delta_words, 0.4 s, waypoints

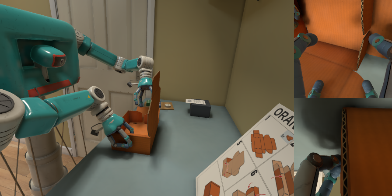R -61 337 484, 60 79 -9, 66 -44 61, 9, tips 0 -9 121, 15 0 119, 0 13 121, -11 0 122. L 6 251 697, 6 86 -50, -53 45 72, 99, tips 0 56 123, 56 0 123, 0 -56 123, -56 0 123. Base. Camera 373, 1 30 95, 100 -2 0

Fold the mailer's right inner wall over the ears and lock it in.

R right 0 tipaway 0 close 9t499517488i474500480m496471478r531500474 L left 5 up 4 near 2 tipnear 12 cw 1 tipleft 5 open 1t500499500i500500500m500500500r500500500 B500500500
